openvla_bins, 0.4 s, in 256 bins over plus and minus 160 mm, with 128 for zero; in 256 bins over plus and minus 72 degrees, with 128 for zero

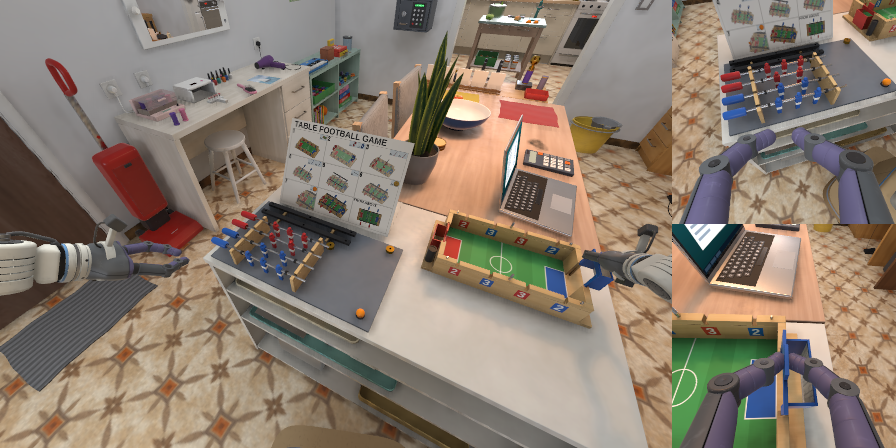R 640 85 644, 38 -1 92, 88 31 -36, 0, tips 0 -5 145, 0 8 146. L -333 69 559, 51 5 86, 75 47 -47, 15, tips 0 16 146, 0 -16 146. Base. Head 7 45. Camera 652, 0 -71 -71

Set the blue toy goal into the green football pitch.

128 137 136 129 129 127 0 128 128 128 128 128 128 128 128 128 128 128 128 30 128 128 128 128 128 128 128 128 128 128 128
